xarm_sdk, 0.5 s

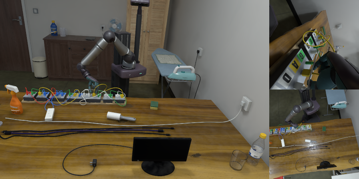R 218 -412 851, 48 -24 -84, 43 90 -1, 17, tips 15 24 124, 15 68 125, 7 43 74, -10 40 67, -21 39 59. Base. Camera 1715 -930 1647, -77 47 -43, 49 87 7
arm.set_servo_cartesian([218.1, -412.2, 850.9, -179.3, 32.5, 154.7])
arm.set_gripper_position(152)
arm.move_thumb(14.7, 23.6, 124.0)
arm.move_index(14.8, 68.4, 125.1)
arm.move_middle(6.7, 43.1, 74.5)
arm.move_ring(-10.0, 40.0, 66.5)
arm.move_little(-21.1, 39.3, 59.5)
base.move(0.0, 0.0, 0.0)

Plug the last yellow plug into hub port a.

arm.set_servo_cartesian([223.0, -409.8, 851.2, -179.3, 32.6, 154.8])
arm.set_gripper_position(78)
arm.move_thumb(14.9, 29.8, 124.3)
arm.move_index(14.8, 64.4, 125.1)
arm.move_middle(6.6, 43.2, 74.7)
arm.move_little(-20.8, 39.3, 59.6)
base.move(0.0, 0.1, 0.0)
